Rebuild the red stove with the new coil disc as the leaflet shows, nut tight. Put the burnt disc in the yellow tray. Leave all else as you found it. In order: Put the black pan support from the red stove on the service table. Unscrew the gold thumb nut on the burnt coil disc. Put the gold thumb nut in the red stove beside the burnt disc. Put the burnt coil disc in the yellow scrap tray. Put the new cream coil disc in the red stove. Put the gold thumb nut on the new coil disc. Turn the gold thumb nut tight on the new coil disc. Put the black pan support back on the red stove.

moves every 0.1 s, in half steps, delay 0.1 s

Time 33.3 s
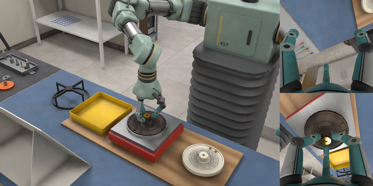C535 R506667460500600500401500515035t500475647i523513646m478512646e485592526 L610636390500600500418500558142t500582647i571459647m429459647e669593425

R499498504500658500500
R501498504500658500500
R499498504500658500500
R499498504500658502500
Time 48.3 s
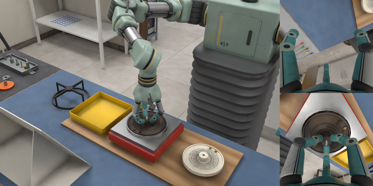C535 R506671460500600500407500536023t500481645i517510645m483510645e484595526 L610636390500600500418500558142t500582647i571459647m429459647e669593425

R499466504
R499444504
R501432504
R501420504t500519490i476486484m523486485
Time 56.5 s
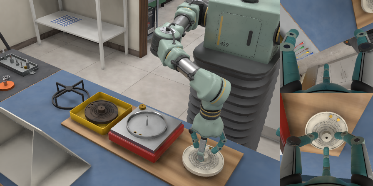C535 R551678427501600501559500419049t500467646i528516646m472516646e522612491 L610636390500600500418500558142t500582647i571459647m429459647e669593425

R501514506t500511500i490494500m510494500
R499508504t500511500
Rt500511500i490494500m510494500
Rt500506498i492496497m508495497
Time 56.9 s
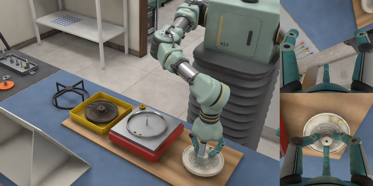C535 R552682427500600501559500419038t500474646i523513646m477513647e522614491 L610636390500600500418500558142t500582647i571459647m429459647e669593425

Rt500514494i481489490m519489490
Rt500522488i472484481m527484481
R499496504t500517491i478488486m522488486
Ri479489487
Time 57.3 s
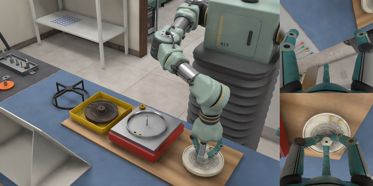C535 R552683427500600501559500419022t500481645i517509645m483509646e522615491 L610636390500600500418500558142t500582647i571459647m429459647e669593425

hold
hold
R501492504
hold
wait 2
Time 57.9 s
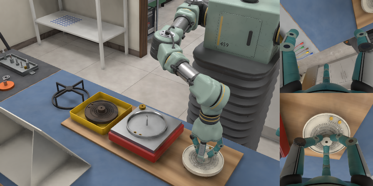C535 R552682427500600501559500419022t500481645i517509645m483510646e522615491 L610636390500600500418500558142t500582647i571459647m429459647e669593425

hold
R499480504
R499460504
R497428505500494500500
R492404510500482500500t500517491i477488486m523487485
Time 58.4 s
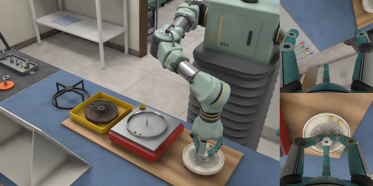C535 R552679427501600501559500419022t500481645i517509645m483510646e522613491 L610636390500600500418500558142t500582647i571459647m429459647e669593425

R479398520498448500500t500519489i474487483m526485482
R464408531500414500500t500522488i471485480m529484479
R450422540500384500500t500523487i470484479m530483478
R445432543500370500500
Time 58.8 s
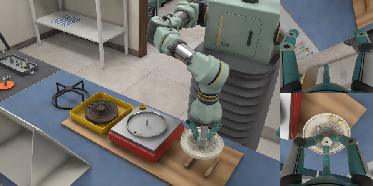C535 R548664430500600500581500441022t500482645i517509645m483510646e519603493 L610636390500600500418500558142t500582647i571459647m429459647e669593425

R443438545500362500500
R443444547500360500500
R440454548500360500500
R437462552500360500500
